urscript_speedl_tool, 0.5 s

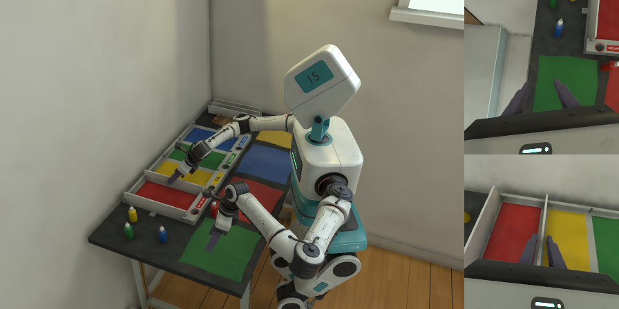R -257 1188 1400, -56 80 23, 38 0 92, 26. L -63 1099 961, -34 94 4, 13 0 99, 64. Base. Camera 2058, 1 60 80, 100 -1 0

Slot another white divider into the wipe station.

speedl(in_tool([0.057, 0.098, -0.082, -0.01, -0.03, -0.01]), a=5) # right
rq_move(203) # right
speedl(in_tool([0.000, 0.000, 0.000, 0.00, 0.00, 0.00]), a=5) # left
rq_move(127) # left
set_base([0.000, 0.000, 0.000])
